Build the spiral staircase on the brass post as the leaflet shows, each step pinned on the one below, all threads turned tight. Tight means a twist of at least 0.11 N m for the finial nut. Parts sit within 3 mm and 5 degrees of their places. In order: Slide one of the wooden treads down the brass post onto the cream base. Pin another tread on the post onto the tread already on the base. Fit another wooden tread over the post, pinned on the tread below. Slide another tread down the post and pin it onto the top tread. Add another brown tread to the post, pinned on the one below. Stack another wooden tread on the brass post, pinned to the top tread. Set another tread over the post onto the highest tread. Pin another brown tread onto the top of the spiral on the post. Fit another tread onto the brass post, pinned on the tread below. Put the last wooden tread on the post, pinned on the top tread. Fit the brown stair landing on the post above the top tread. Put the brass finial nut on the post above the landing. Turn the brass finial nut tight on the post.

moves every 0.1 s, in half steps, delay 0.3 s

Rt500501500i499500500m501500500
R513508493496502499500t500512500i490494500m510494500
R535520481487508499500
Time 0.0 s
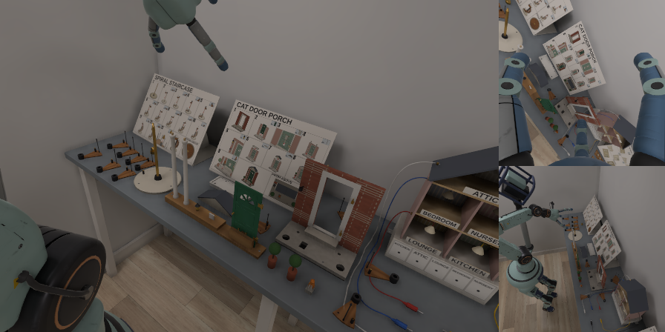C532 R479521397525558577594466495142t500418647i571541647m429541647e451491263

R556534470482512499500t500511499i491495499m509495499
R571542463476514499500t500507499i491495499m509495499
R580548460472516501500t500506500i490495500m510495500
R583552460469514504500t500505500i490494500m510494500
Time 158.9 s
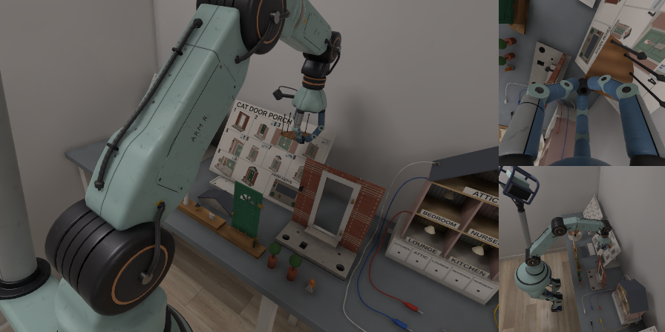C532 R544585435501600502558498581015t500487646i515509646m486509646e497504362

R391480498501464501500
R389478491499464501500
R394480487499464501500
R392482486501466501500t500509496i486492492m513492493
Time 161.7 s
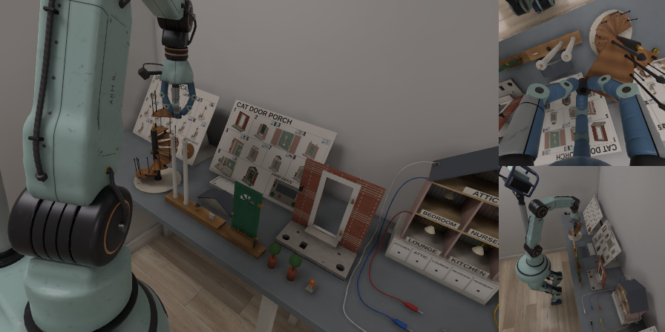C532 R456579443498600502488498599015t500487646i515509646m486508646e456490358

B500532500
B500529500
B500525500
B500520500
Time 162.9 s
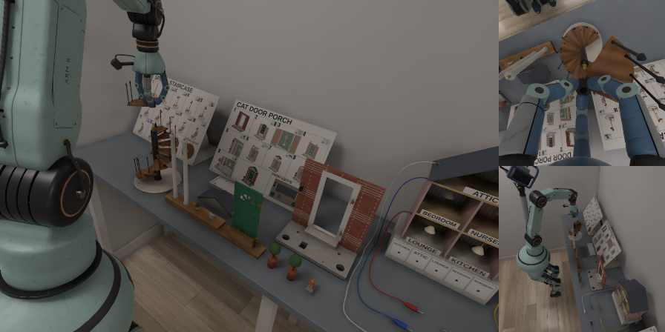C532 R434579458498600502488498599015t500487646i515509646m486508646e432490375

R497522503t500510495i487492493m514494493
R497528503499500499500
R497528503
R497526503
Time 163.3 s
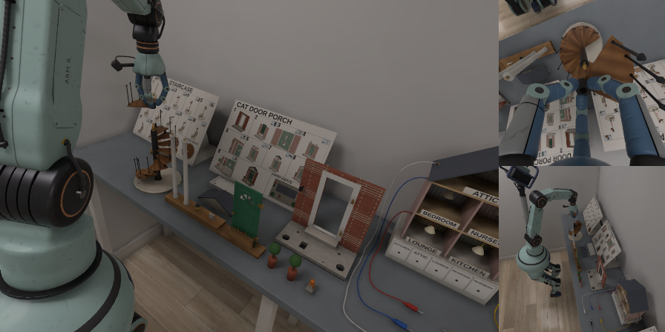C532 R433581459498600502488498599015t500487646i515509646m486508646e432490376

R497526503
R497526503499500499500
R497526503
R499524501
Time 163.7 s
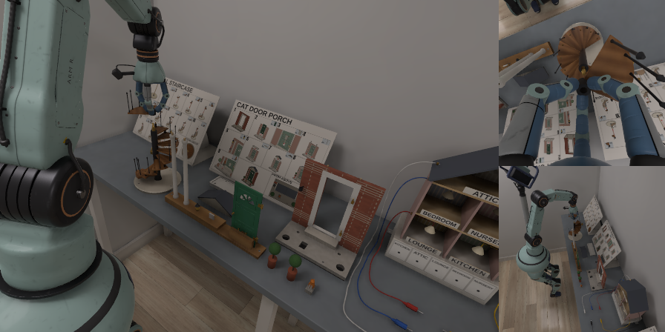C532 R433587459498600501488499599015t500487646i515509646m486509646e432491379

R500520500
R500518500
R500516500
R500514500
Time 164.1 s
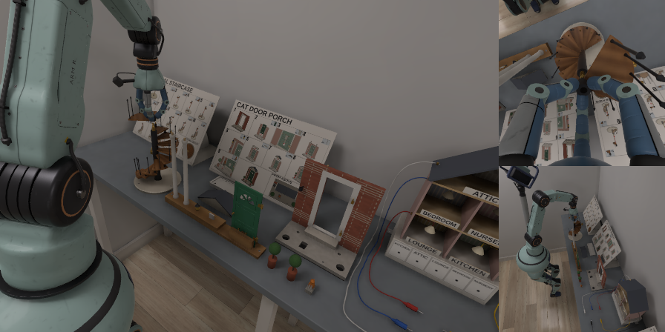C532 R432592460499600500488500599015t500487646i515509646m486509646e432492382

R500512500
R500510500
R500510500
R500508500
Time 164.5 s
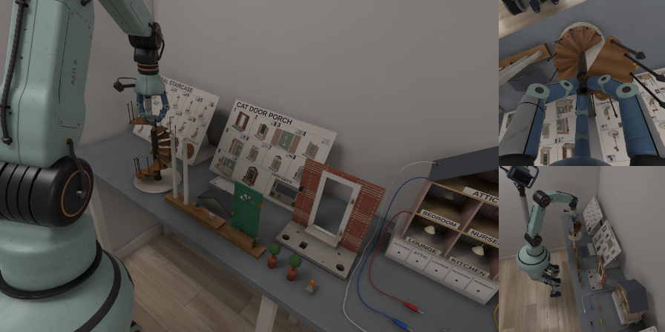C532 R432595460499600500488499599015t500487646i515508646m486509646e432493383

R500508500m513492493
hold
hold
hold
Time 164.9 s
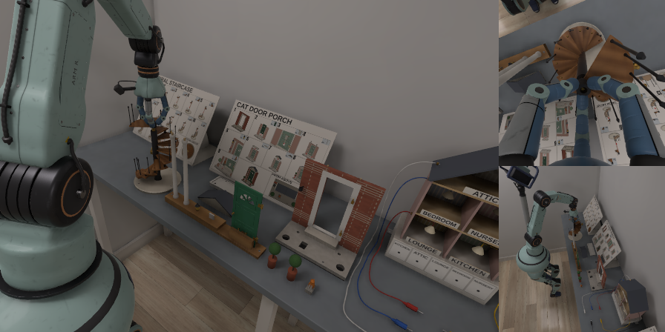C532 R432597460499600500488499599015t500487646i515508646m486509646e432493384

R500502500500502503500
R503506500503502503500
R503508500
R500508500
R500508500
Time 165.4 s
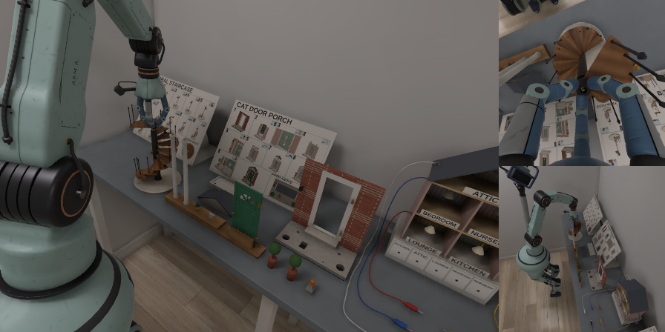C532 R432598460498600501489499599015t500487646i515508646m486508646e432493384

R500508500
R500508500
R500506500
R499502501497500500500
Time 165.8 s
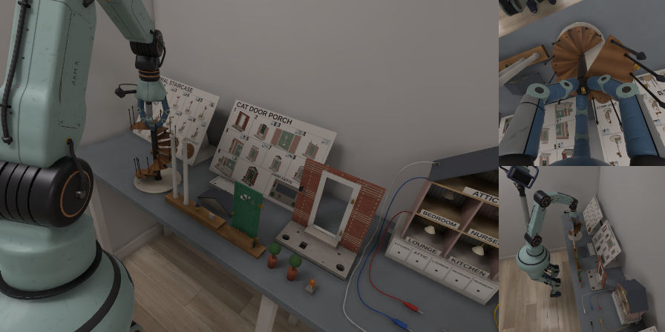C532 R433599460498600502489498599015t500487646i515508646m486508646e432494384

R500502503494500497500
hold
Ri486493492m513494493
hold
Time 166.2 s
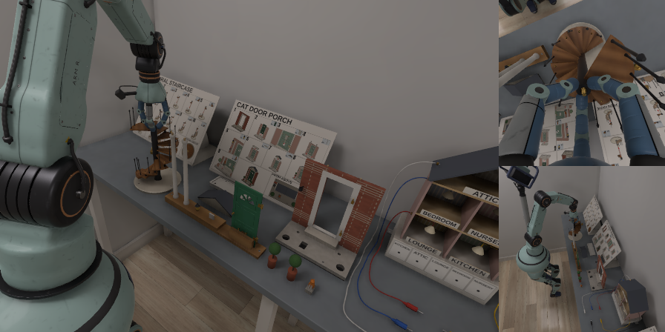C532 R432600460498600500489500599015t500487646i515508646m486508646e432494385

hold
R500502500500508500500
R500504500500516500500
R499504501501522499500
R499506501501524499500
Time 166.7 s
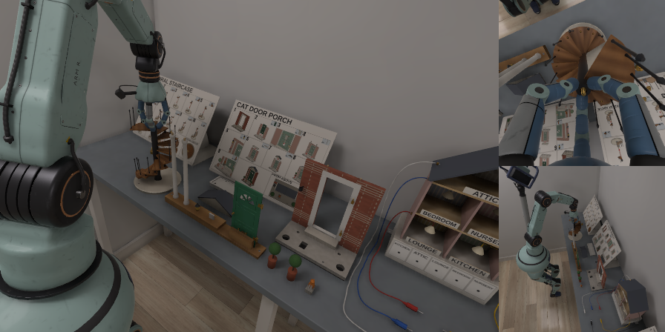C532 R432600460499600499490501599015t500487646i515508646m486508646e432495386

R499506501501518499500
R500506500500510500500i486495493m512493494
R500506500500494500500
R500506500499476499500
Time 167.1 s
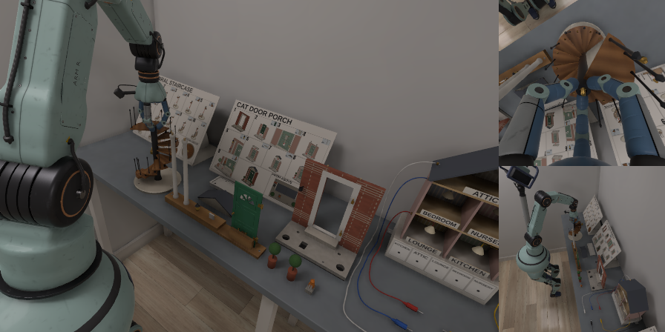C532 R432601460500600500505500600015t500487646i515508645m487509646e432494385

R500506500499462499500
R500506500500460500500
R501506501500466500500
R501506501500478500500
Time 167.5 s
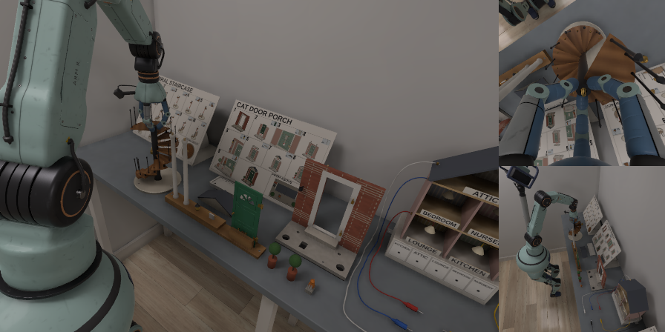C532 R432601460500600500496500600015t500487646i514509645m486508646e432494385

R500504500500502500500i488492494
R500504500500524500500
R500506500499536501500
R500506500499540501500
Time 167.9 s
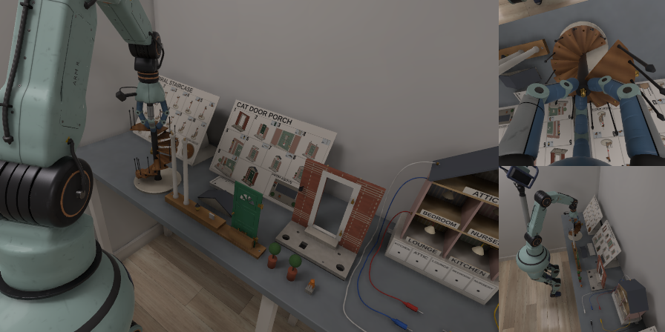C532 R432601460500600500476500597015t500487646i514510645m485507646e432494385

R500504500500534500500
R499504501500522500500
R499506501500500500500
R500506500500478500500
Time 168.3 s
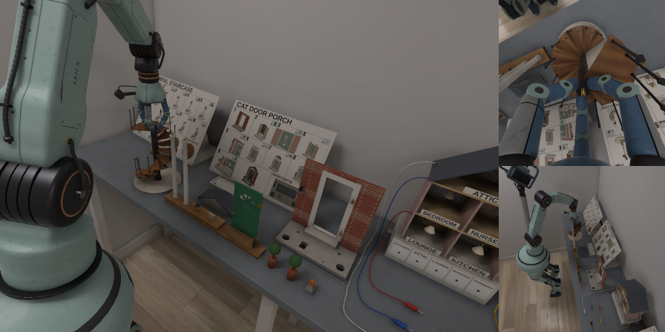C532 R432601460500600500501500600015t500487646i515508645m486508646e432494385

R500504500500464500500
R500504500500458500500
R501504501500466500500
R501504501499480499500
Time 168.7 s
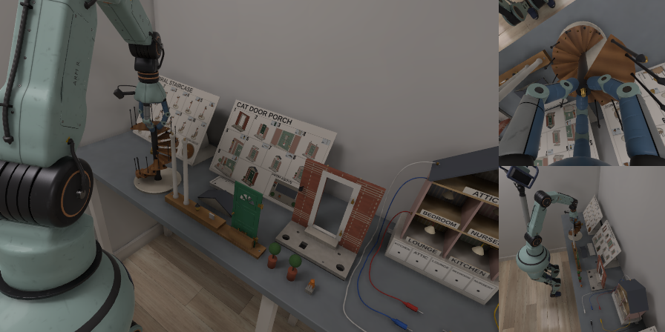C532 R432601460500600500496500600015t500487646i515509645m486508646e432494385

R500504500499502499500
R500504500499522501500
R500504500499536501500i488492494m514495493
R500504500500540500500
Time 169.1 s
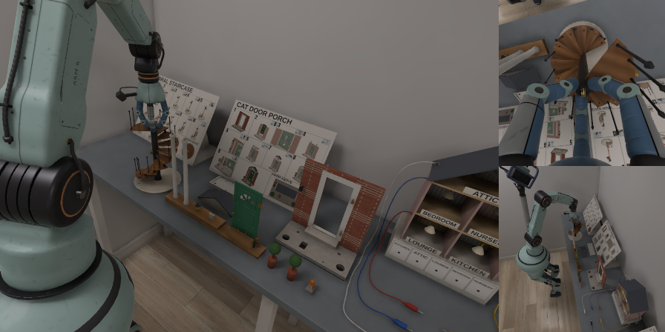C532 R432601460500600500476500597015t500487646i514509645m486508646e432494385

R499504501500534500500
R499504501500522500500
R499504501500500500500m512493494
R500504500500478500500
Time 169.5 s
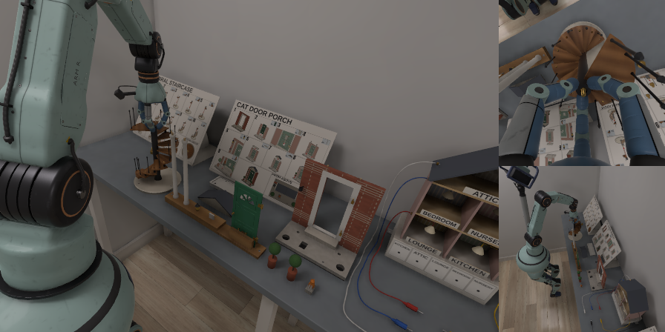C532 R433601460500600500498500600015t500487646i515508646m487509645e432494385

R500504500500464500500i486495493
R500504500500458500500
R500504500500466500500
R500504500500478500500
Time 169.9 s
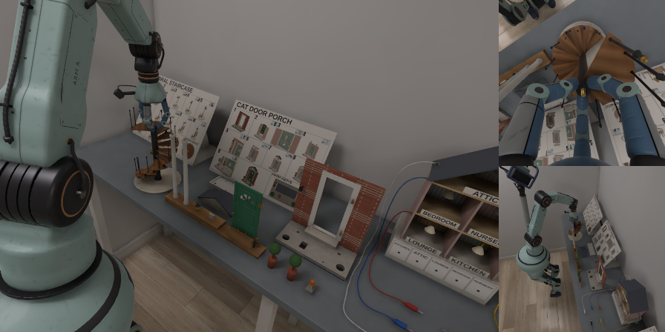C532 R432601460500600500496500600015t500487646i515508646m487509645e432494385

R500504500500502500500i488492494
R500504500500524500500
R500504500497536500500
R499504501497540500500
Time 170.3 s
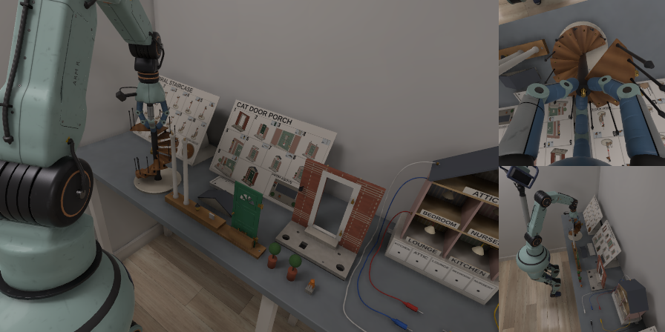C532 R432601460500600501476499597015t500487646i514510645m486508646e432494385

R499504501500534500500
R500504500500522500500
R500504500500500500500
R500504500500482500500
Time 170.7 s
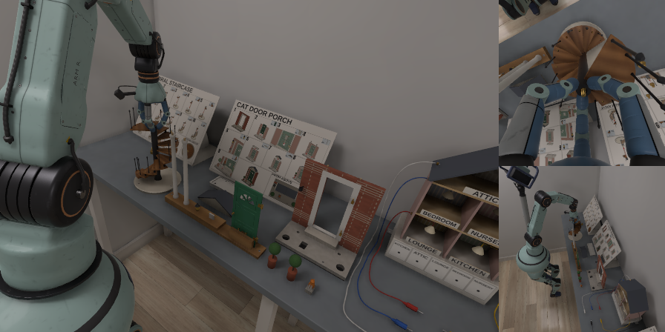C532 R432601460500600500498500600015t500487646i515508646m486509646e432495386

R500504500500470500500
R500504500500466500500
R500504500500470500500
R500504500500478500500
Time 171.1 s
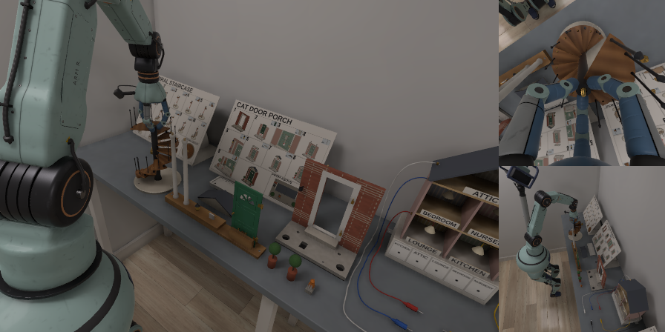C532 R432601460500600500501500600015t500487646i515508646m487509646e432494385

hold
hold
hold
R500504500499498501500
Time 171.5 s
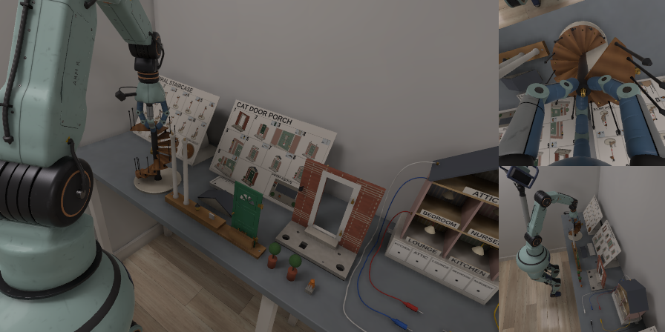C532 R432601460500600501479500598015t500487646i515509646m486508646e432494385

hold
R500506500500496500500
hold
R500506500
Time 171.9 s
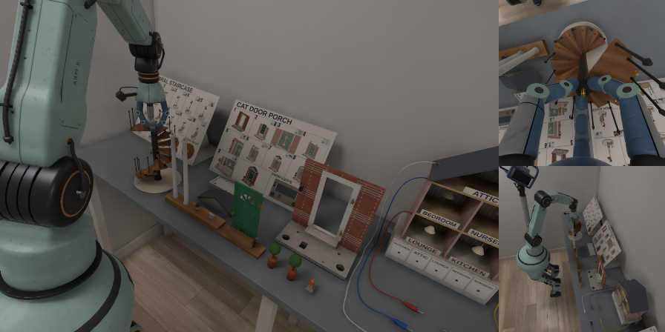C532 R432601460500600500478500598015t500487646i515509646m486508646e432494385

R500506500499498499500t500508496i491494495m510495495
Rt500503499i497498499m503498499
Rt500499500i501500500m499501500
Rt500497500i503502500m498502500
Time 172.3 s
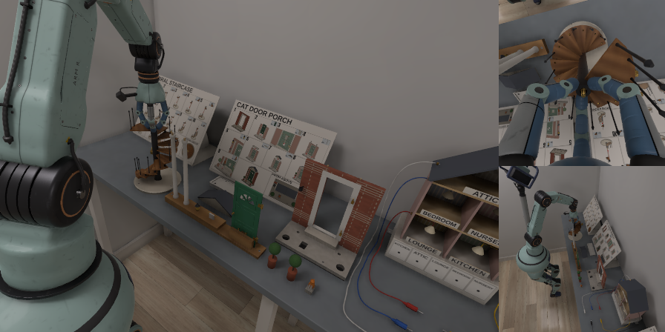C532 R433601460500600500476500597015t500487646i514509646m486508646e432494385

Rt500495500i505503501m496503500
Rt500490500i509505501m493504500
Ri510505502m495503501
Rt500495500i511505502
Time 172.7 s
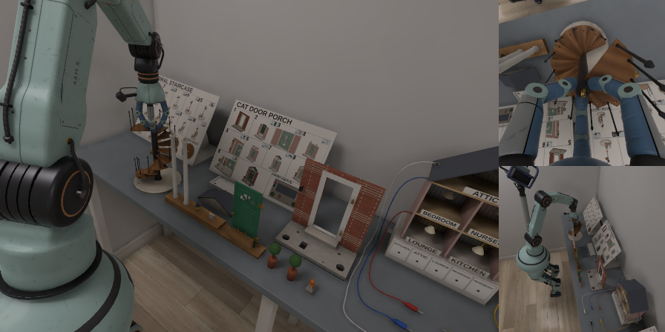C532 R432601460500600500476500597020t500483646i516510645m484509646e432494386

Ri510504502
Ri509504502
Ri507503503
hold
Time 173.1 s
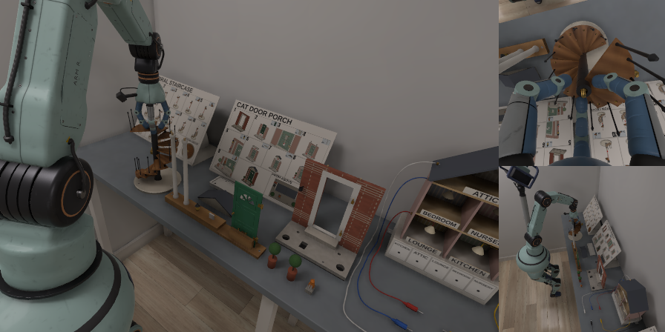C532 R433601460500600500476500597034t500475647i523513645m478512647e432494386

hold
R500478500
R500448500i504502502
R500418506500498500500i497498500
R503404514500494500500i493497499
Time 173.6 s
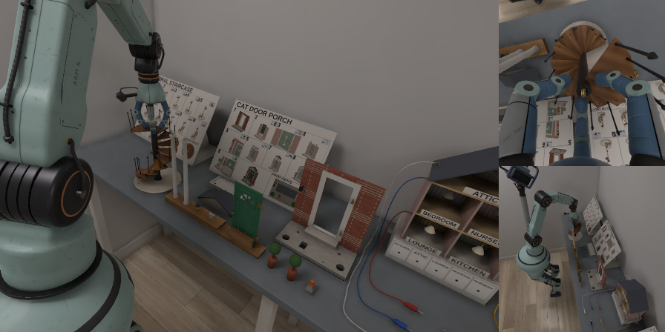C532 R433601460500600500476500597037t500475647i526515647m478512647e432494385

R509414539499482501500i493497499
R516440565499468501500i495498499
R519490584500454500500
R518532592500444500500
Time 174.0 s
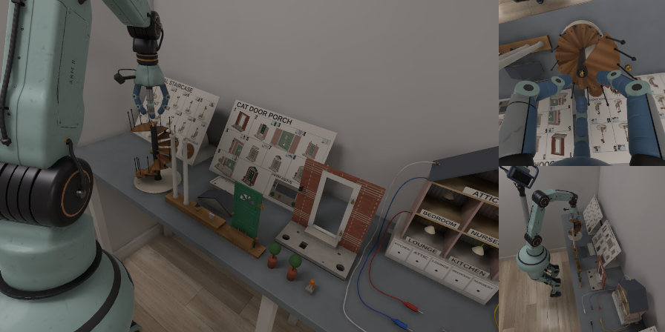C532 R433583462500600501472500596036t500475647i525514648m478512647e432492382

R506558592500440500500
R494566588500438500500t500498500i501501500m499501500
R478570581501438499500
R461570576501438499500
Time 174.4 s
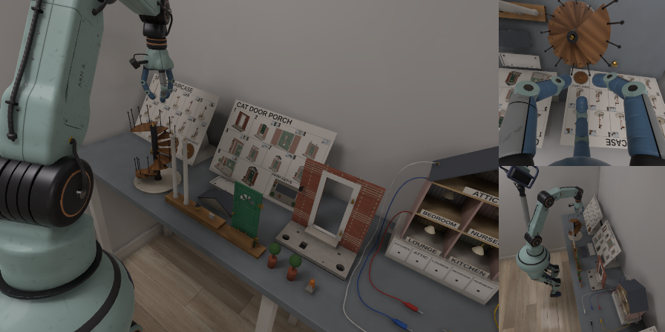C532 R436581477499600500445500584034t500475647i522513647m478512647e432499394

R446568568503440500500
R436570561501442501500
R438578551501452501500
R443586542503462500500
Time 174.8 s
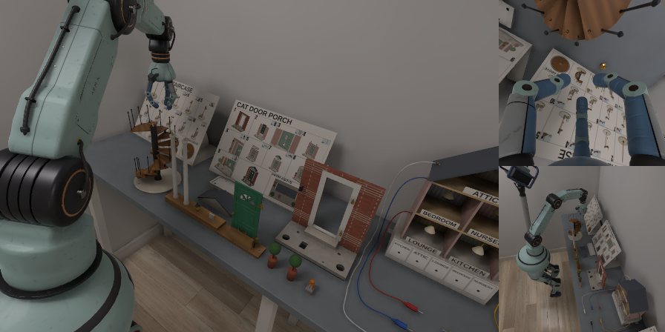C532 R430596497500600499411501546036t500473647i522513647m478513647e429518414

R456594532503472500500
R467602523501480501500
R479608516501488501500
R488604510
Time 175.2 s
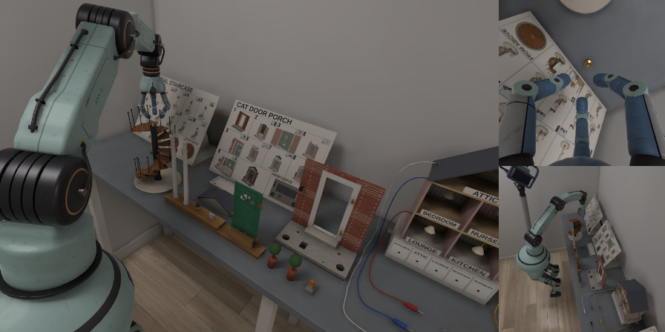C532 R417613507500600499401500514037t500473647i523514647m477513647e423532424

R494584503501498499500
R497560500
R499532499
R500512500
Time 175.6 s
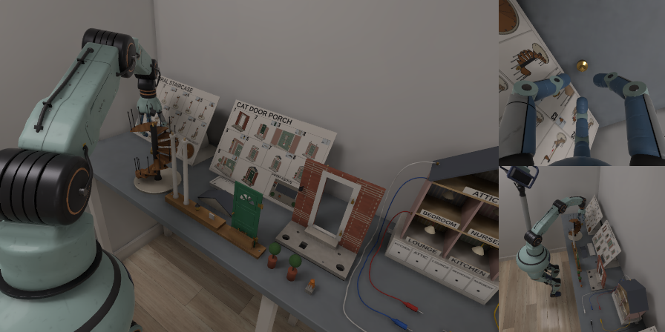C532 R413635510500600499400500507037t500473647i523514647m477513647e421543430

hold
hold
R501502501
R503508503
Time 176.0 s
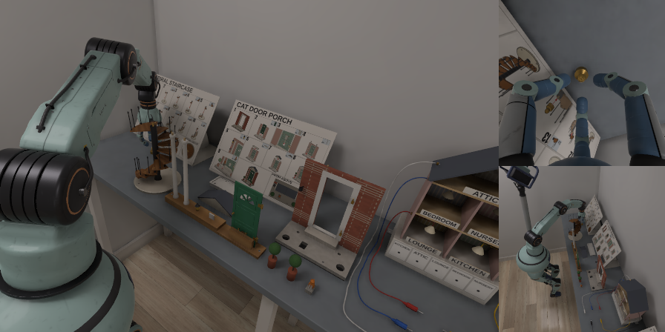C532 R413641510500600500400500507037t500473647i523514647m477513647e421545431

R503516503
R501522501
R500528500
R500530500
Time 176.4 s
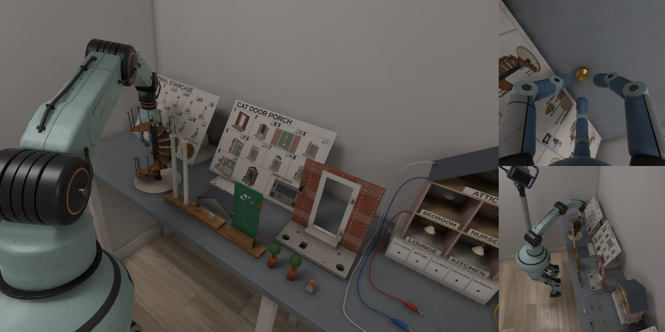C532 R413642510500600500400500507037t500473647i523514647m477513647e421546431

R500528500
R500524500
R500518500
R500512500
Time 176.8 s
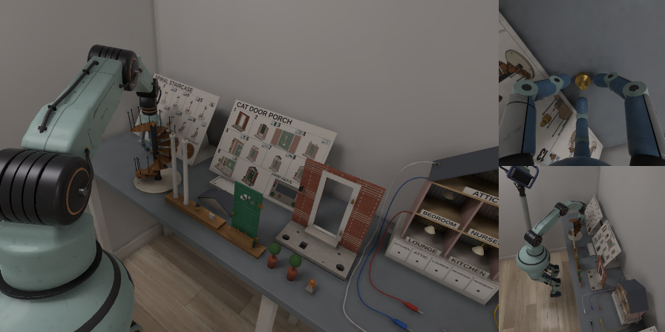C532 R413649510500600500400500507037t500473647i523514647m477513647e421550432

R500506500
hold
Rt500505500i495497500m505497500
hold
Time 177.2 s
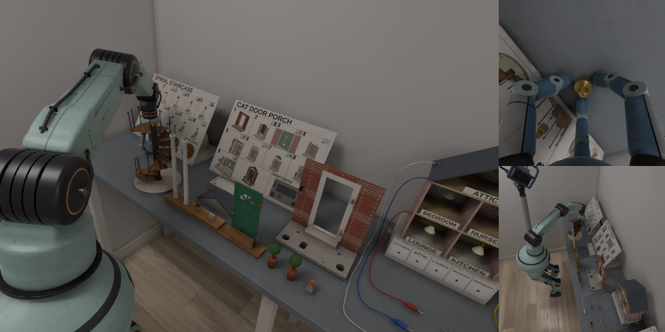C532 R413652510500600500400500507037t500473647i523514647m477513647e421552433

Rt500505500i495497500m505497500
Rt500505500i495497500m505497500
Rt500505500i495497500m505497500
Rt500505500i495496500m505497500
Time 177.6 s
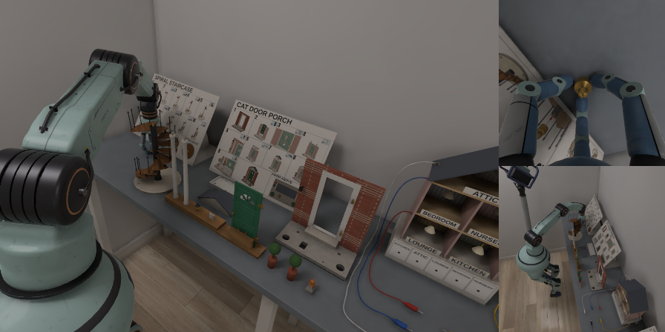C532 R413652510500600500400500507027t500478647i518511647m482511647e421552433

Rt500501500i498498499m502499499
Rt500505498i492495496m507496496
R500502500t500509496i487493493m512493493
Rt500512494i484492491m515491491
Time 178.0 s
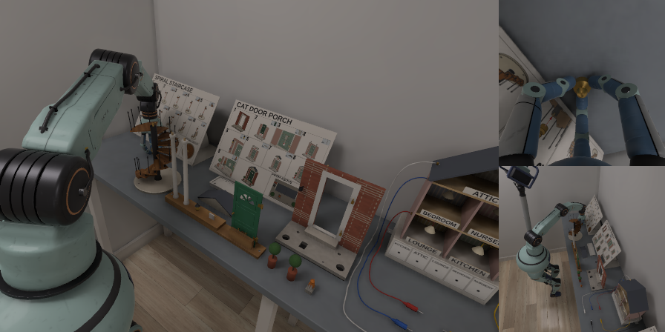C532 R413652510500600500400500507021t500481647i516509648m484509648e421552433

R500500500m514492492
R500492500i485492492
R500482500t500510495
R500470500
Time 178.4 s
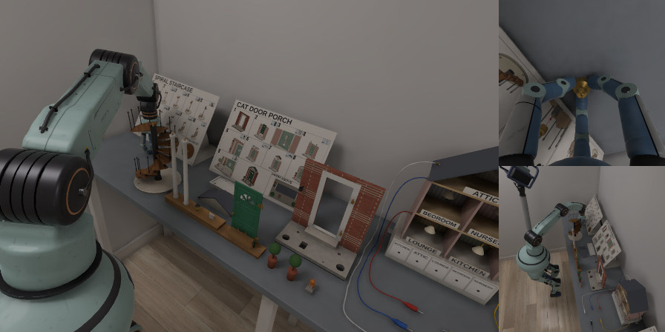C532 R413652510500600500400500507019t500482646i515509647m485509647e421552433

R500460500
R500452500
R500450500
R500456500
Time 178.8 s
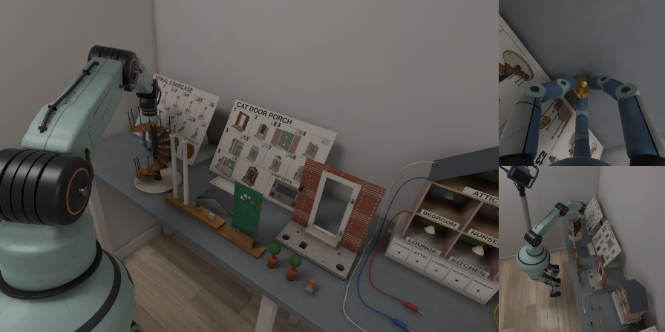C532 R413646510500600500400500507019t500482646i515509647m485509647e421548432

R500470500
R500484500
hold
hold
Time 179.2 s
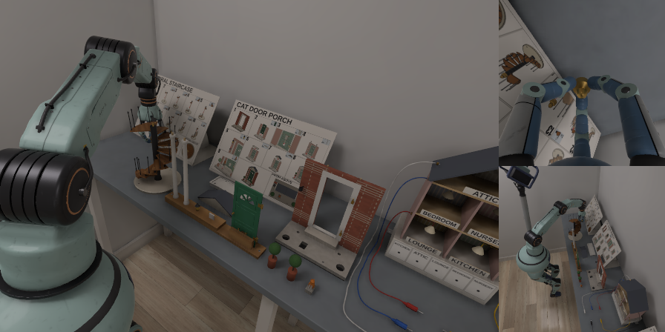C532 R413637510500600500400500507019t500482646i515509647m485509647e421544430

hold
R500472500
R503442497500498500500
R508416494500494500500
R515402490499492501500
